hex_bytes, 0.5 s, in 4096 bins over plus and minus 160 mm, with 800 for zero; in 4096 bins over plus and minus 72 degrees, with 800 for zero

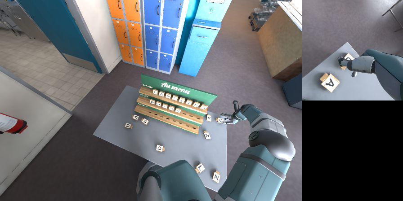R 566 782 301, -58 80 16, 77 60 -22, 0, tips 67 50 109, 20 42 64, 5 41 112. Base. Head 70 58. Camera 828, 0 84 54, 100 0 0

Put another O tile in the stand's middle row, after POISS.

8279468E1800800800FFA8027EB800800800800800800800800800800800800
